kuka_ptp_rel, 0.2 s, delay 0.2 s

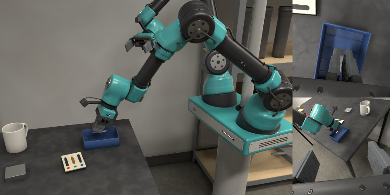R joints 20 -2 132 88 41 48, 432 -271 311, 75 57 -32, 58 -81 -7, 94. L joints -19 51 107 -89 23 -87, 699 -4 68, 44 -5 -90, -10 -99 0, 8. Camera 920 1051 656, -35 -85 -39, -93 38 0

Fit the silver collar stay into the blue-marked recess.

L: PTP_REL {A1 -0.21, A2 1.48, A3 -4.57, A4 7.18, A5 6.16, A6 3.86}
L: GRIP(8.2)
